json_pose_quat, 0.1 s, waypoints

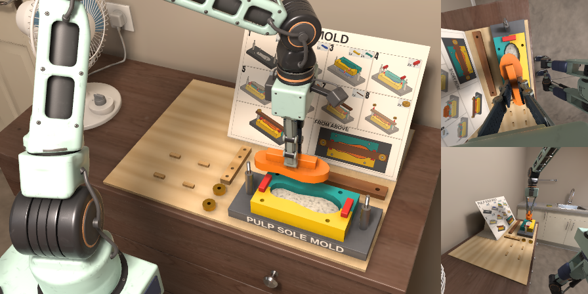R 411 -233 186, 0 1 -100, -100 -7 0, 17. Base. Camera -317 -475 896, 65 36 -67, 42 -90 -8
{"arm": {"position": [0.411, -0.233, 0.186], "rotation": [0.004, -0.733, 0.681, 0.002], "gripper": 0.017}, "base": [0.000, 0.000, 0.000]}

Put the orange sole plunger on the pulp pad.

{"arm": {"position": [0.408, -0.264, 0.134], "rotation": [0.002, -0.696, 0.718, -0.001], "gripper": 0.000}, "base": [0.001, 0.001, 0.000]}
